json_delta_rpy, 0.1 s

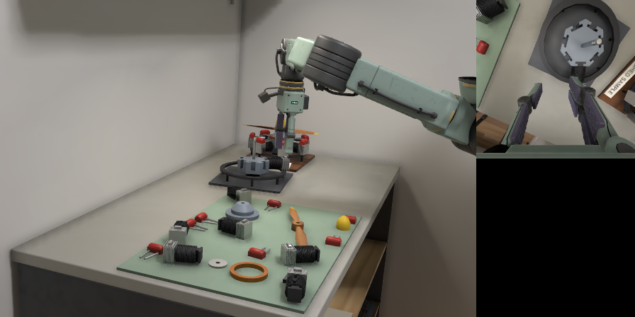R 702 -155 115, 2 1 -100, 54 -84 0, 48. Base. Camera 260 1296 442, 36 -90 -24, -92 -38 5

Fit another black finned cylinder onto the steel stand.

{"arm": {"position": {"x": -8.4, "y": 25.7, "z": -0.3}}}
